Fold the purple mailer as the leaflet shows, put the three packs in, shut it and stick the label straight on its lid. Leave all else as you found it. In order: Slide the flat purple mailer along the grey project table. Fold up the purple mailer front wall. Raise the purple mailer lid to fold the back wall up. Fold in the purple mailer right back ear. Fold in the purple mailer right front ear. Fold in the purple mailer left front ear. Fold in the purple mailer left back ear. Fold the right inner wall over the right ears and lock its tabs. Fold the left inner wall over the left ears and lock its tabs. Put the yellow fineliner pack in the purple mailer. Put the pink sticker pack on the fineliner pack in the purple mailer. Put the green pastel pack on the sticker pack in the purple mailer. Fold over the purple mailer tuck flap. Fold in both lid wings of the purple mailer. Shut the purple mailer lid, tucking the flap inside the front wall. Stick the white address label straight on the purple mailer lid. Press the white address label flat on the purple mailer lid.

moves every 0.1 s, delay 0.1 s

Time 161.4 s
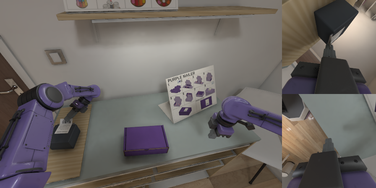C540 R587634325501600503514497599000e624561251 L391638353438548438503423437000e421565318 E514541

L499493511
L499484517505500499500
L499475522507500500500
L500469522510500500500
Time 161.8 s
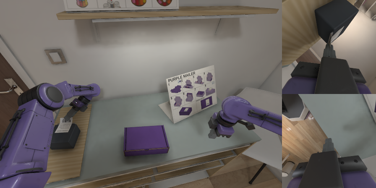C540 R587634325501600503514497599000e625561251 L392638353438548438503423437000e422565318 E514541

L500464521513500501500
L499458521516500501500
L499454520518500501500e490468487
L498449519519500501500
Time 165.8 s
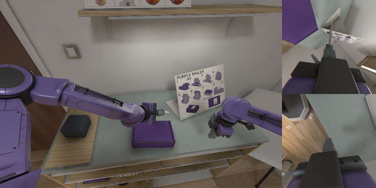C540 R587635325501600503514497599000e625561250 L528616349569552551506426567000e418545308 E514541

B463499530
B479499517
R503503503
hold
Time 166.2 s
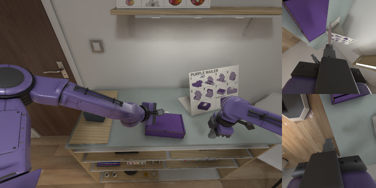C540 R587634325501600503514497599000e625561252 L528615349569551551506426566000e418546309 E514541

L502502503
hold
hold
hold
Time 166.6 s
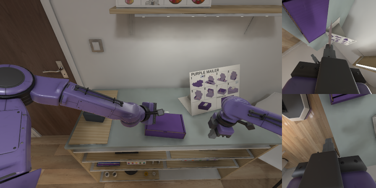C540 R587635324501600503514497599000e625561250 L528616349569552550506426567000e418545308 E514541

hold
hold
hold
hold
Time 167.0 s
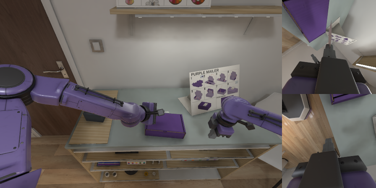C540 R587634325501600503514497599000e625561250 L528616349569551551506426567000e418545309 E514541

hold
L512509504
L524518508500501500500
L534526511
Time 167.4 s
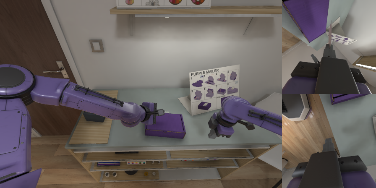C540 R587634325501600503514497599000e625561251 L529616349569551551506426567000e419546310 E514541

R498501504 L536528511
R486500522500499500500 L528528508
R470500544 L518527505500501499500
R457500562500498500500 L508522502
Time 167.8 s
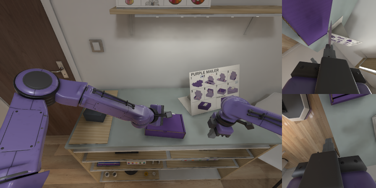C540 R586635326501600503514497599000e624561252 L539624353569552550507426567000e429552315 E514541

R450500571500498500500e446505566 L502519501501500499500
R447501572e440511562 L499518495504500499500
R446502567501498501500e436517557 L499520489508500499500
R443504555 L499521486512500499500
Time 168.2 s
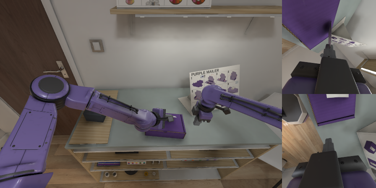C540 R575635343501600502512498599000e609561271 L541630353570551550507426566000e432559318 E514541

R439506542 L498522486514500499500
R436509530501499500500 L498521488515500498500
R438512521 L499519491516500498500
R451519513 L500516493515500498500
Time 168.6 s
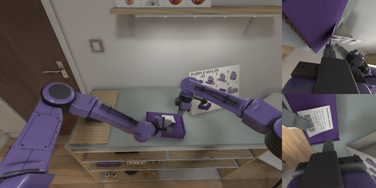C540 R555636361500600502510498599000e589566285 L540638349571543557506417555000e432568320 E514541

R467524507e474518509 L500513495514500498500
R483524503
R492519501
R498513500
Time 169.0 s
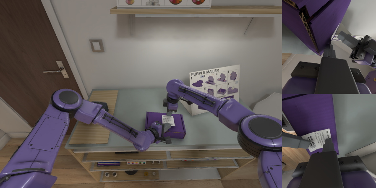C540 R542643364501600502510498599000e578571289 L540642347571532562504409542000e434574321 E514541

R499510499
L500501499
R500504500
hold
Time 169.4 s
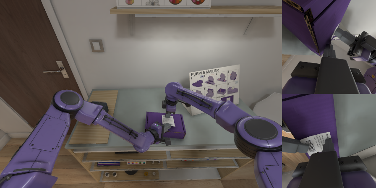C540 R542646365500600503510497599000e577573290 L540643347571531563504409540000e434575321 E514541

hold
L500499500
L500498501500500500510
L500496501500500500508
L500495501500500500509
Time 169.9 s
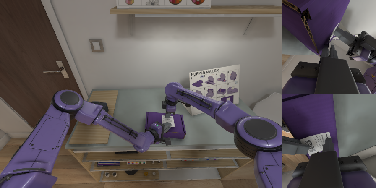C540 R542646365500600502510497599000e577573290 L540642347572531563504409540010e434575321 E514541

L495493498
L490492493
R500499500 L483489487
R500495499 L477486484499500501500
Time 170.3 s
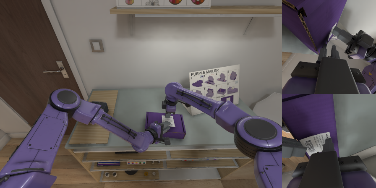C540 R541646365500600503510497599000e577573290 L539640346572531563504408540018e433574321 E514541

R499494492 L467483488497500501500
R499495485 L458481494494500501515
R499501484 L450480501492500501500
R499506489 L445480506490500501520
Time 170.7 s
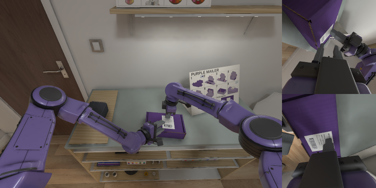C540 R541645362500600503510497599000e579571289 L528635342571534562505410544033e423569318 E514541

R500508495 L442481510489500501500
R499505499 L441481512488500501520
R500499500 L441481512488500501500
R500495499 L444481511488500501521
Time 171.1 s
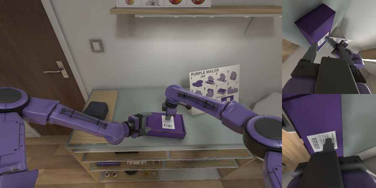C540 R541646360500600503510497599000e581570288 L512630345571540558506415552073e403562308 E514541

R499494491 L460486508491500500500
R498494485e513492495 L478491504
R499501485
R500507490 L498499501499500500500
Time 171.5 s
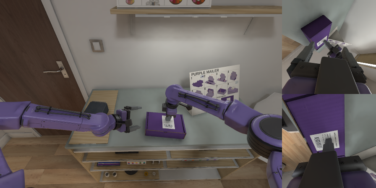C540 R541645358501600503510497599000e583568288 L498625348571546553506421561094e390558295 E514541

R500509496 L499500501
hold
R500498500
R499494498
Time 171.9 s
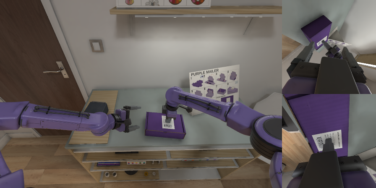C540 R541646356501600503510497599000e585568287 L497625348571547553506421561094e389558294 E514541

R499493491
R499494485
R499502484
R499507490
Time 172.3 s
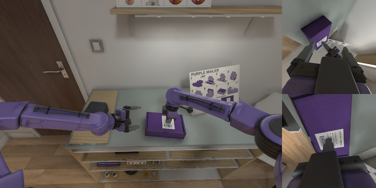C540 R540645353500600503510497599000e586566286 L497625348571547553506421561094e389558294 E514541

R499509496
R500506499
R500499500
R500494498
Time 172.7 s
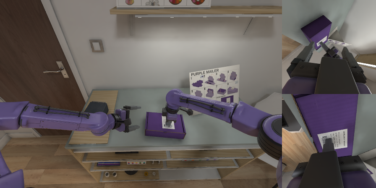C540 R540647352500600503510497599000e587566286 L497625348571547553506421561094e389558294 E514541

R499492491e507495496
R498494484
R498501484
R499508490
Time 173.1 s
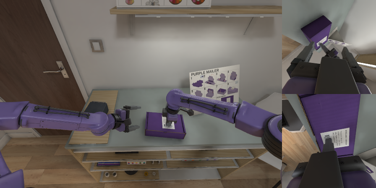C540 R540645349500600503510497599000e589565285 L497625348571547553506421561094e389558294 E514541

R500509496
hold
hold
hold
R500486499
